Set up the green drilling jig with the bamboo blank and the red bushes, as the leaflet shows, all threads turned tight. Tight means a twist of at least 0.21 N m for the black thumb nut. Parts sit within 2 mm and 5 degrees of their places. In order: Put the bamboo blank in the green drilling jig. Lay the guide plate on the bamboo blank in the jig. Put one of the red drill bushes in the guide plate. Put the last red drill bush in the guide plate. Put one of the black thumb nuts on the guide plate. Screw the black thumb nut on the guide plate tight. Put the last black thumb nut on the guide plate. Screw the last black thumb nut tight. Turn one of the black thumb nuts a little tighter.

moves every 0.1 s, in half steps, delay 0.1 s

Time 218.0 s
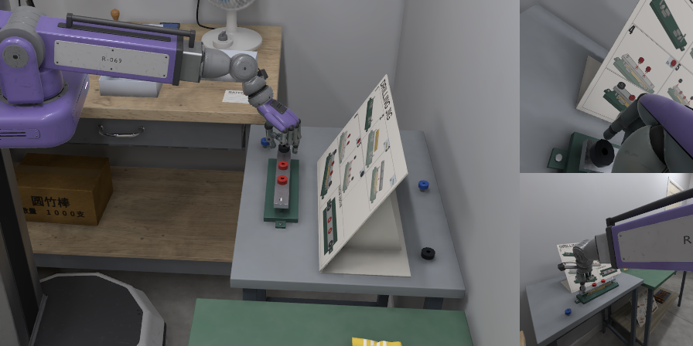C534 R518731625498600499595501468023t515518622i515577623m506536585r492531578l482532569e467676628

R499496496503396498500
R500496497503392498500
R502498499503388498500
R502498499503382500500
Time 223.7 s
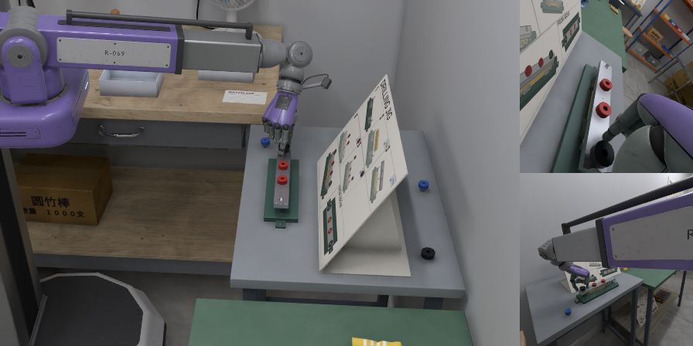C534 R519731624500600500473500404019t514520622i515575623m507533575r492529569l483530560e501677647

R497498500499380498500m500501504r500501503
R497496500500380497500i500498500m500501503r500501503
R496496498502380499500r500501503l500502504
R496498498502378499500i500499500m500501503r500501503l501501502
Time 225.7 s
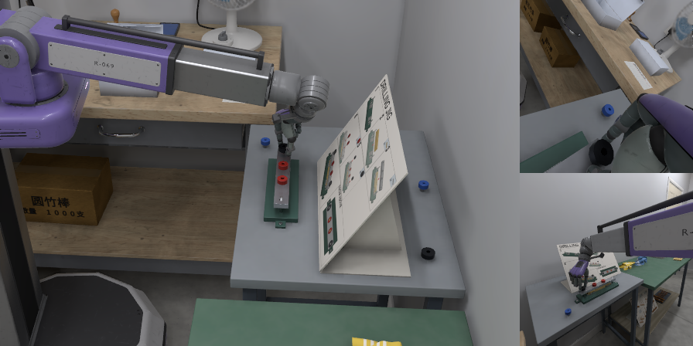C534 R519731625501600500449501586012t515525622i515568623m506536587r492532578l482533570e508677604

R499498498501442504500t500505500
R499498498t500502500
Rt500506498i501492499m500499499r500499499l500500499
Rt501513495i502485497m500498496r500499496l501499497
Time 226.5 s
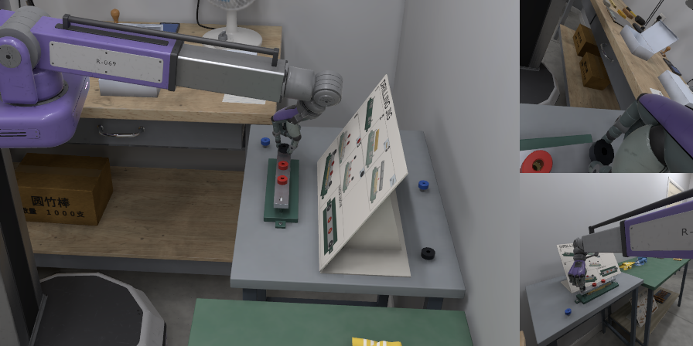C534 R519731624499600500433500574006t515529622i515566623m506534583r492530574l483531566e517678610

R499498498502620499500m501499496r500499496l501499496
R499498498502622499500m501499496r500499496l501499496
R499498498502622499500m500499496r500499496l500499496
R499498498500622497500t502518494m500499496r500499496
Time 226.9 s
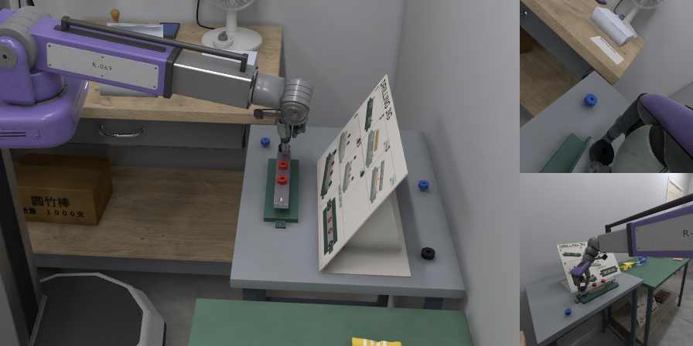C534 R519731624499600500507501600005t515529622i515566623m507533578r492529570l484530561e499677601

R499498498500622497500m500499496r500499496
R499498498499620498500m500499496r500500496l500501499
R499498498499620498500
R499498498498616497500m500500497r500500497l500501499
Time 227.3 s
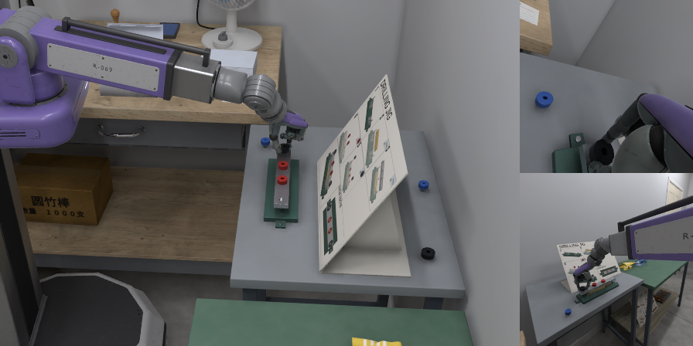C534 R519731624498600500578501563005t515529622i515566623m507532573r492528566l483530558e478677605

R499498498498610497500
R499498498498606497500m500501498r499500497
R499498498498604497500
R499498498498606497500
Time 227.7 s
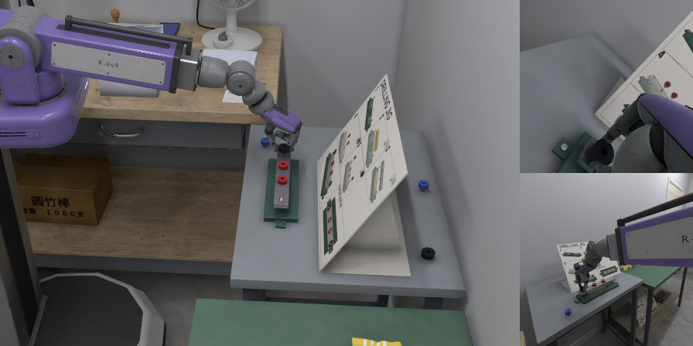C534 R519731624499600501600501494005t515529622i515566623m507532571r492528564l483531557e467676620

R500498500499612498500
R499498498497618500500
R499498498497622500500
R499498498497622500500
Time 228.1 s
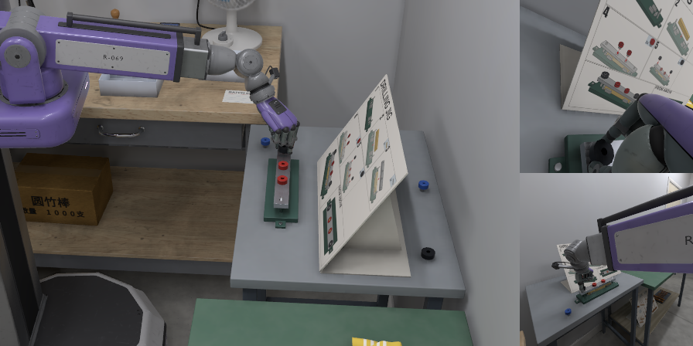C534 R519731624500600501568501427005t515529622i515566623m507532570r492528564l483531556e471676635

R500498497498620501500
R500498497500620503500
R499498498500620503500
R499498498500620503500
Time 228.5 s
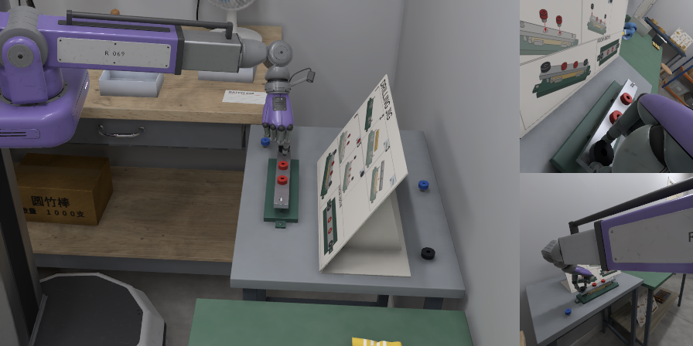C534 R519731624501600501493501400005t515529622i515566623m507532570r492528564l483531556e489677646

R500498500500622503500
R499498498500606503500
R499498498500562503500t504518493
hold
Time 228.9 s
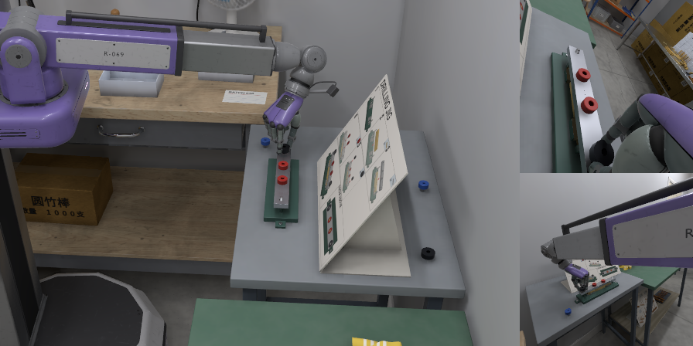C534 R519731624501600500428501431005t514529622i515566623m507532570r492528564l483531556e510677643

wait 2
R499496498t502516495i502484496
Rt501507498i501493499r500500499
R499494498t500499500i500501500r500500501
Rr499500500
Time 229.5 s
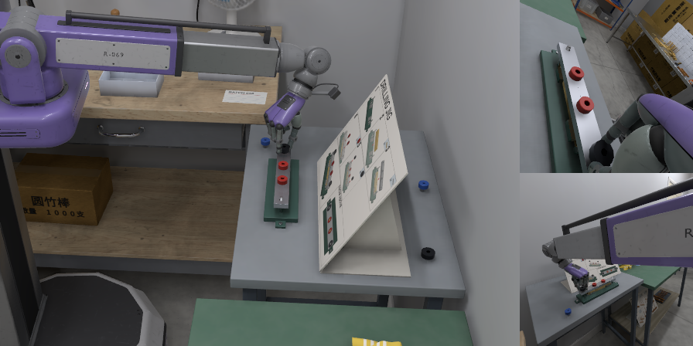C534 R519731624500600500425500434006t515528622i515566623m507532570r492528564l483531556e512678642

R499496498t500499500r500500499
R499498498500494500500i500501500r500500499
R499500498500456500500t500498500i500502500
R499500498500414500500t500494500i500506500m500500503r500500502l500500502
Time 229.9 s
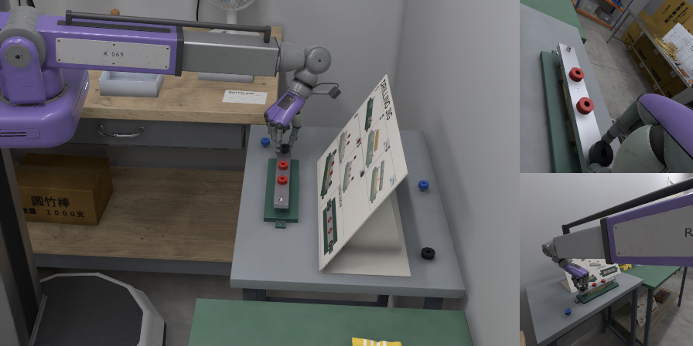C534 R519731624500600500426500433009t515527622i515568623m507532570r492528565l483531557e512677642

R497498500500386500500t500492500i500509500m500500507r500500503l500500506
R497498500500380500500i500507500m499502511r500502509l500499508
R497498500499380498500i500503500m500502507l500501507
R497498500500380497500m500501504r500501505l500501504
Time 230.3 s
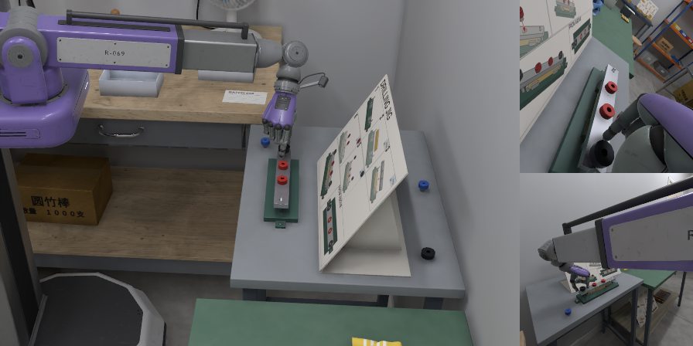C534 R519731624499600501483500401019t515520622i515576623m507533577r492529569l482531561e496677647

R497496500500378497500m500501503r499501503l500501502
R496496498500378497500m499502504r499501503l500501502
R498498497500380497500m499502504r499501504l500501506
R498498497500382497500m500501503l500500504
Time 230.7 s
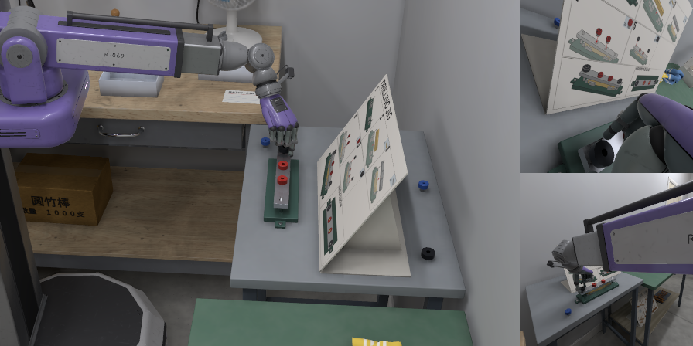C534 R519731625499600500560501420022t515519622i515577623m507534582r491530575l482532566e475676640

R498498497500386497500m500501503l500501504
R498496497502392496500
R500496497503394498500
R500496497503396498500l500500501
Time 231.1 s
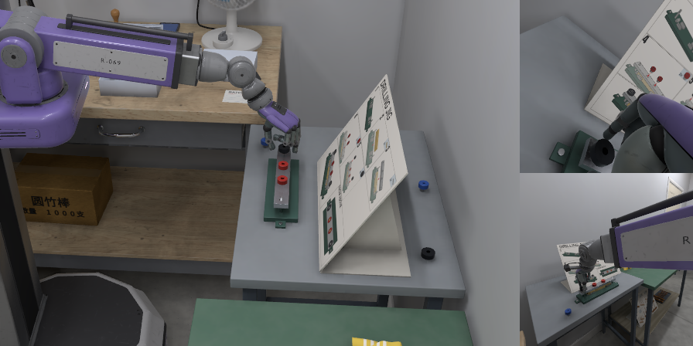C534 R518731625498600499599501485023t515518622i515577623m506536586r491531579l482532570e466676624

R500496497503392498500
R500498497503386498500
R500498497504382499500
R502496499503380500500
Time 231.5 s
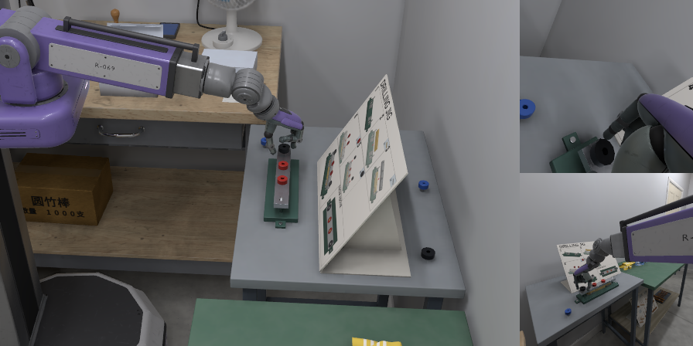C534 R518731624499600499583501555023t515518622i515577623m506536586r491531579l482532570e473676609

R500496497503380500500t500503500i500497500
R500498497503380500500t500505500i500495500
R500498497502378503500
R502498499501378502500t500504500i500496500
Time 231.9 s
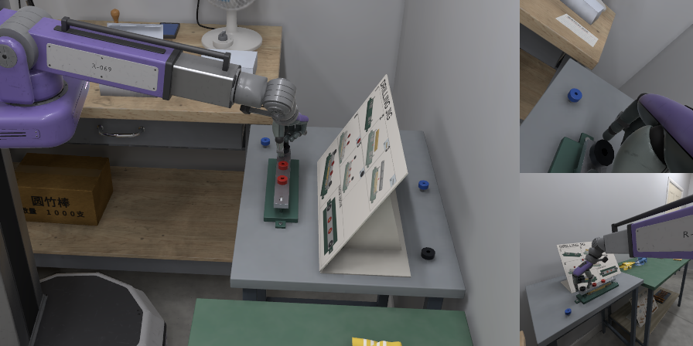C534 R518731624501600499518501598020t515521622i515574623m506536586r491531579l482532570e492677601

R502498499501380502500t500504500i500496500
R500498500500380503500t500504500i500496500
R499496498500400503500t500504500i500495500
R500496500501442504500t500504500i500495500
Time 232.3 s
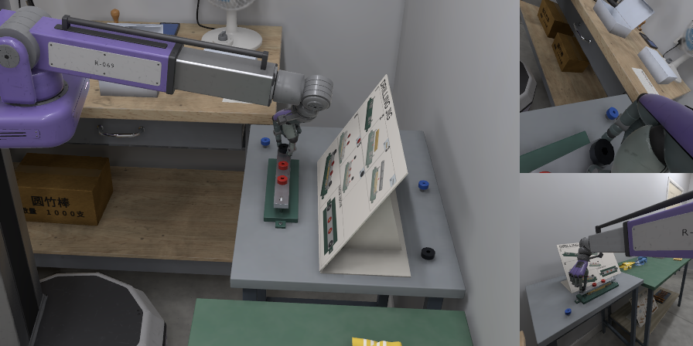C534 R519731624501600500441501580013t515525622i515570623m506536586r491531579l482532570e513677607

Rt500504500i500499500
R499498498t500500499i500498500
Rt500506498i501491499m500500499r500500498l501500499
R497498500500504500500t501513496i502484497m500498496r501499496l501499497
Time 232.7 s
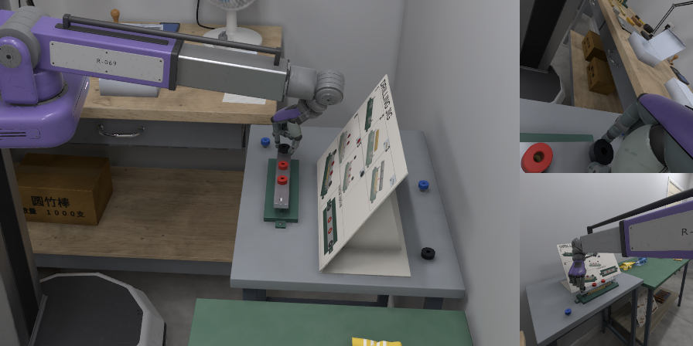C534 R519731624500600500422500563010t515528622i515568623m506536586r491531579l482532570e518678611

R499498498499540498500t501518494i503479495l502499496
R498498497499584498500m500498496r500499496l502499496
R498498497500610500500t502518494i503480495m501498496r500499496l502499496
R499498498502618499500m501499496r500499496l501499496
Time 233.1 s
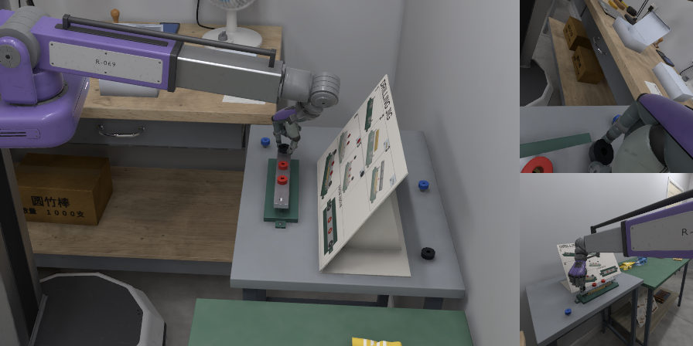C534 R519731624500600499441501581006t514529621i515566623m506534583r492530576l483531566e513678607

R499498498502622499500m500499496r500499496l501499496
R499498498502622499500t504518494m500499496r500499496l501500497
R499498498500620497500m500499496r500499496l500500497
R499498498500620497500m500499496r500499496
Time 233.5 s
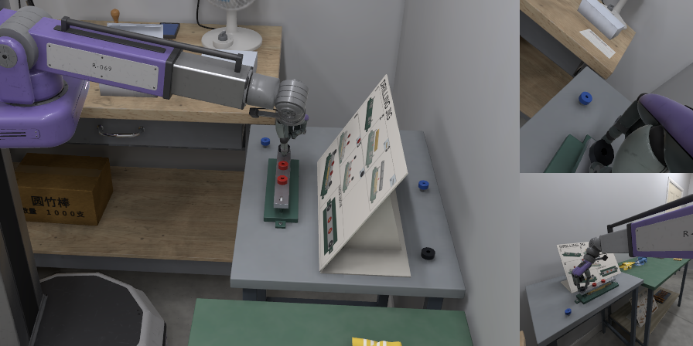C534 R519731624499600500518500598006t514529622i515566623m507533578r492529571l484530561e493677600

R499498498499620498500m500499496r500499496l500500498
R498498497499620498500m500499496r500499496
R497498500498614497500
R497498500499610496500m500500497r500500497l500501499
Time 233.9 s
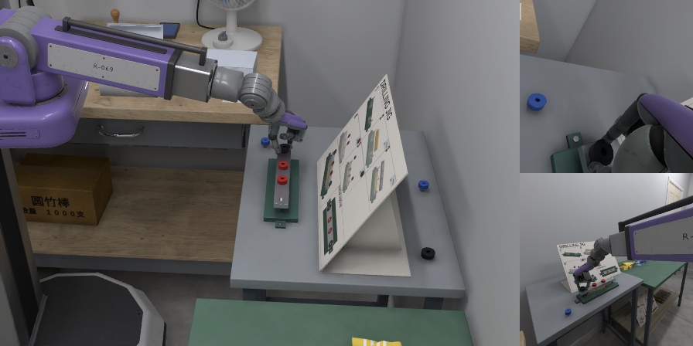C534 R519731624498600500584502555005t515529622i515566623m507532573r492528568l484530558e474677609

R497498500499606496500
R497498500499604498500
R500498500497608500500
R500498500497612500500r500501498
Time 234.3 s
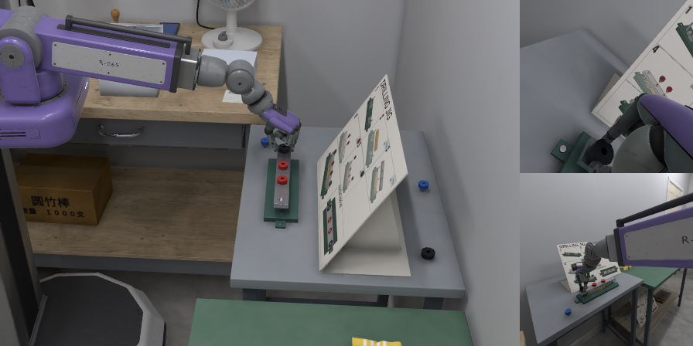C534 R518731624499600501599501485005t515529622i515566623m507532571r492528566l483531557e466676623

R500498500496618498500
R499498498497620500500
R500498500497622500500
R502498499498622501500
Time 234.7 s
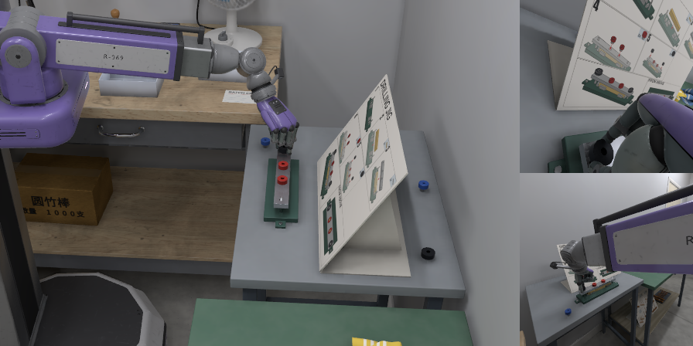C534 R518731624500600501560501420005t515529622i515566623m507532570r492529565l483531557e474677639

R502498499498622501500
R499498498498620501500
R499498498500620503500
R500498500500620503500
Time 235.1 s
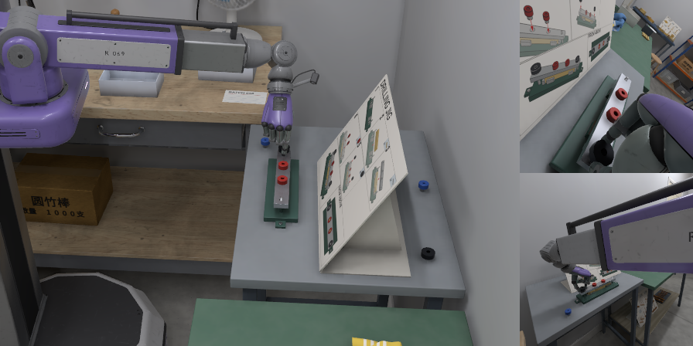C534 R519731624502600501483501401005t514529622i515566623m507532570r492529565l483531557e494677647

R502498499500604503500
R500498497500562503500
hold
R499498498
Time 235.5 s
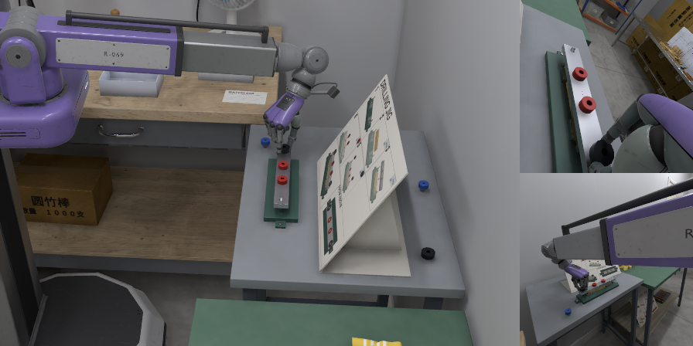C534 R519731624501600499426500432005t514529622i515566623m507532570r492529565l483531557e511678642

R499498498501502502500
hold
hold
R499496498t504516495i502484496r500500498
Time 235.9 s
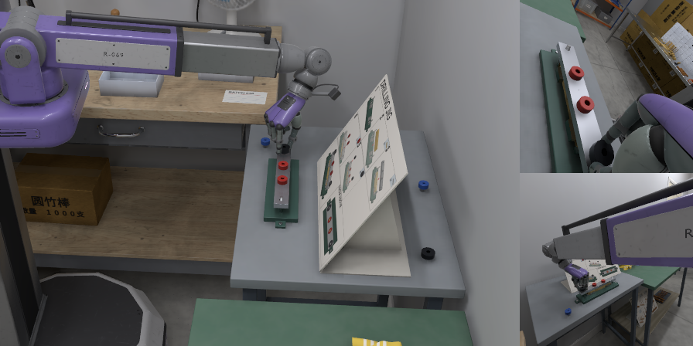C534 R519731624500600500425500434005t514529622i515566623m507532570r492529565l483531557e512678642

Rt502507498i501493499r500500499
R499494498t500499500i500501500r500500501
Rr500500501
R499494498t500499500r499500500
R499492498i500501500r500500499
R499476498500498500500t500498500i500502500
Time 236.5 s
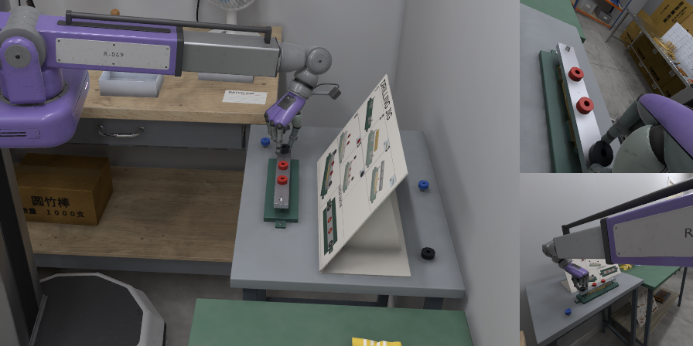C534 R519731624500600500425500434008t514527622i515568623m507532570r492528566l483531557e513677642

R497460500500494500500t500493500i500506500m500500503r500500502l500500502
R498454501500476500500t501493500i500507500m500501506r499501506l500500506
R499458506500456500500i500505500m500501506l500499507
R500468507500438500500t501498500m499503510l499501508
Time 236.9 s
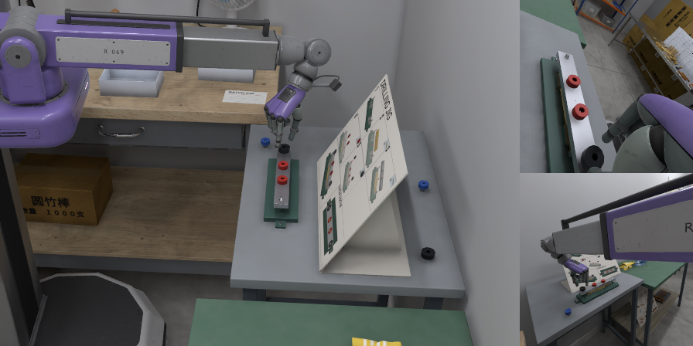C534 R519725625500600500429500430016t514522622i515573623m507532573r492529568l483531559e511672643

R500474507500428500500m499502507r500501503l500501504
R500480510500424500500m500502506r500501503l500501503
R499482508499424498500m500501503r500501503l500501502
R500482510500424497500m500501503r500501503l500501502
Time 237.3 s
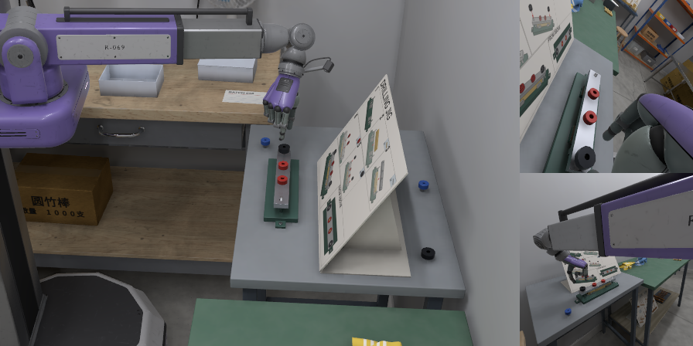C534 R519719626499600500467500405020t515520622i515575623m506535582r492530574l482531565e501667648

R499480508500426497500m500501503r500501503l500501502
R500478507500424500500m500501503l500501504
R501476509500424500500
R501474509500424497500
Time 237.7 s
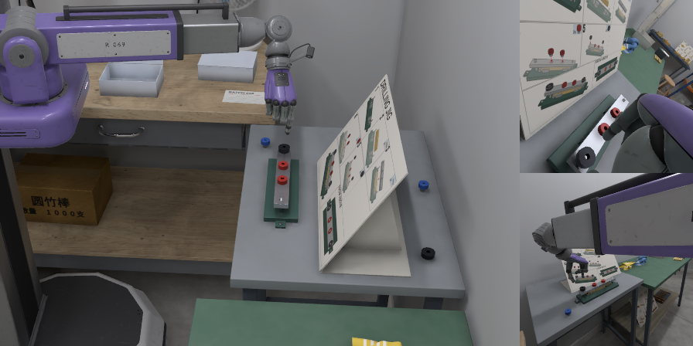C534 R519716628499600500518500402021t515520622i515575623m507536586r491531577l482532568e487664649

R500472510500426497500
R499472508502426499500l500500501
R501472509502424499500
R501472509503424498500
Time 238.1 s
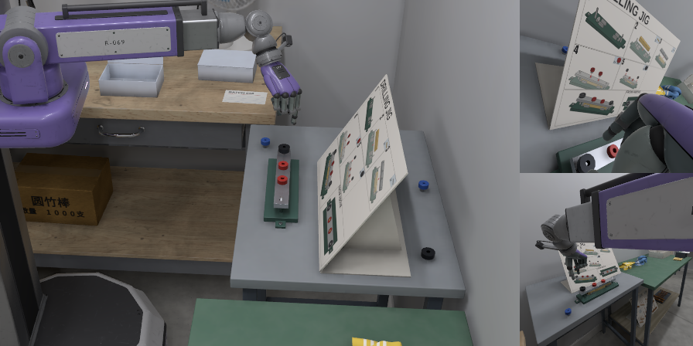C534 R520711631499600499564500423021t515520622i515575623m506536587r491531578l482533570e475660644

R500472510502424499500
R501474509502426499500
R501474509502424499500
R501476509503424498500
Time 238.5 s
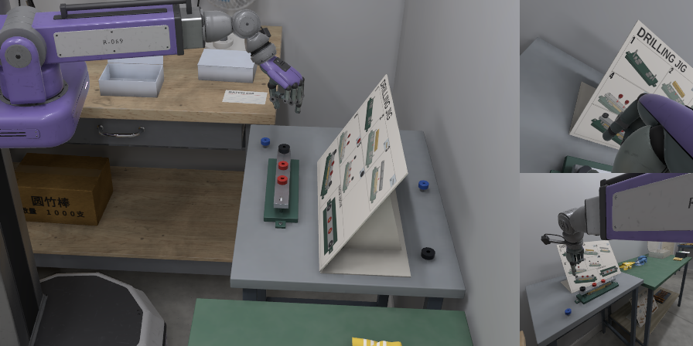C534 R520706633499600499594500466021t515520622i515575623m506536587r491531578l482532570e468656636

R500476507503424498500
R501476509503424500500
R503476508503426500500
R503478508503424500500
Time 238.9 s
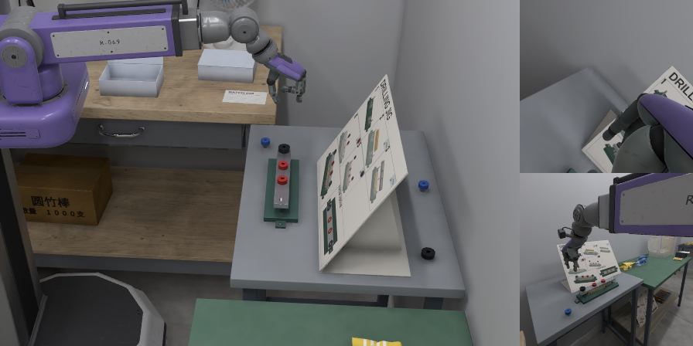C534 R521701635500600499599500516021t515520622i515575623m506536587r491531578l482532570e469652626

R502478506503424500500
R501476509503426500500
R501478509503432500500
R500482507503440500500
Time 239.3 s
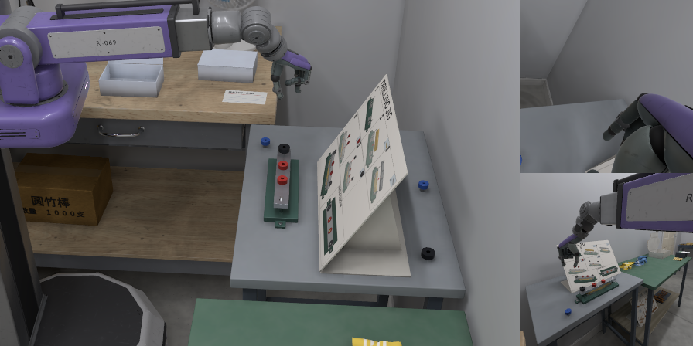C534 R521697637500600499578501562021t515520622i515575623m506536587r491531578l482532570e477649618

R501484504504448502500
R500488503502460503500
R501490502501472502500
hold
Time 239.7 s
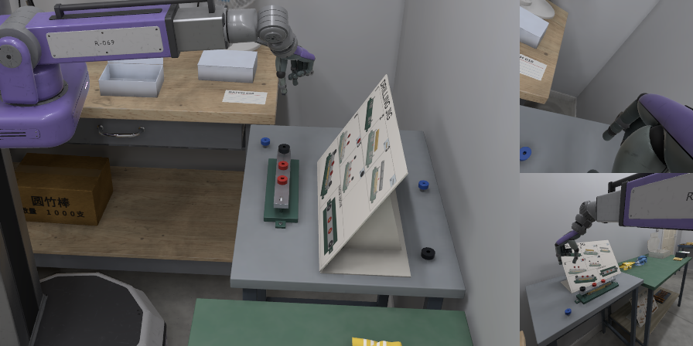C534 R522694638500600500551500586021t515520622i515575623m506536587r491531578l482532570e485646614

R499496498500494500500
hold
hold
hold
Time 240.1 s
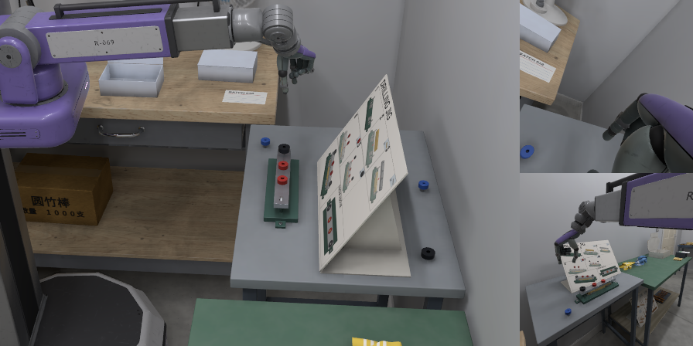C534 R522694638500600499545500589021t515520622i515575623m506536587r491531578l482532570e487646613

B500496501
B500490502
B501483504
B501476506
